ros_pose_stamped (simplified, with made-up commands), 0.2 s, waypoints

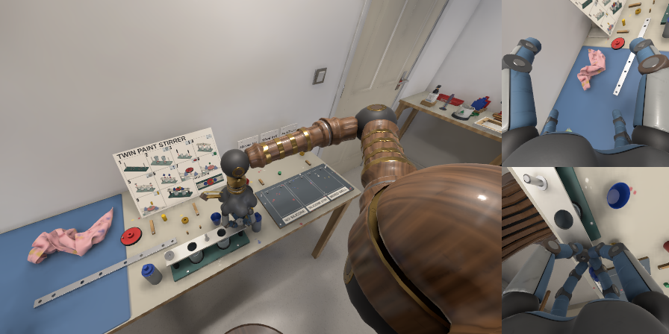R 478 -191 114, -3 1 -100, 33 -94 -2, 19, tips 0 -21 178, 15 5 176, 5 18 176, -19 14 174. L 556 537 310, 66 -53 -54, -56 -82 12, 195, tips 0 110 179, 110 0 179, 0 -110 179, -110 0 179. Base. Camera 108 -38 761, 64 -35 -68, -48 -88 0
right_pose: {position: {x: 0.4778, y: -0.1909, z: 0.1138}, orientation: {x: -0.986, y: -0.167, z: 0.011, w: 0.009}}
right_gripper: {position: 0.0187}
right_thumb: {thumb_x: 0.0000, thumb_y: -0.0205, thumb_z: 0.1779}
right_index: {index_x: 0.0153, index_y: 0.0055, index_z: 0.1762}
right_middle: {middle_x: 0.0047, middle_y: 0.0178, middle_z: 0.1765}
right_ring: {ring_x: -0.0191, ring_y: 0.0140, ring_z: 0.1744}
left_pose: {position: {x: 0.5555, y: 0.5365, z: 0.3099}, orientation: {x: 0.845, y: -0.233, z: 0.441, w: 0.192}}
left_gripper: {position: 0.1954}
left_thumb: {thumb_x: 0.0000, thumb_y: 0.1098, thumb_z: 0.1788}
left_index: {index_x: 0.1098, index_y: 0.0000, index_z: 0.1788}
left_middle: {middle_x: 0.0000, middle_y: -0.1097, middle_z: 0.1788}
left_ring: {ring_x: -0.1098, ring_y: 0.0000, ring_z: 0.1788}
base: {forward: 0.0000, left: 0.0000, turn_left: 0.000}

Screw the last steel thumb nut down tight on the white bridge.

right_pose: {position: {x: 0.4778, y: -0.1909, z: 0.1138}, orientation: {x: -0.987, y: -0.163, z: 0.014, w: 0.007}}
right_gripper: {position: 0.0039}
right_thumb: {thumb_x: 0.0030, thumb_y: 0.0045, thumb_z: 0.1609}
right_index: {index_x: -0.0072, index_y: 0.0056, index_z: 0.1618}
right_middle: {middle_x: -0.0133, middle_y: -0.0072, middle_z: 0.1590}
right_ring: {ring_x: 0.0040, ring_y: -0.0051, ring_z: 0.1602}
left_pose: {position: {x: 0.5559, y: 0.5367, z: 0.3098}, orientation: {x: 0.845, y: -0.235, z: 0.440, w: 0.195}}
left_index: {index_x: 0.1099, index_y: 0.0000, index_z: 0.1788}
left_middle: {middle_x: 0.0000, middle_y: -0.1099, middle_z: 0.1788}
left_ring: {ring_x: -0.1099, ring_y: 0.0000, ring_z: 0.1788}
base: {forward: 0.0000, left: -0.0001, turn_left: 0.000}
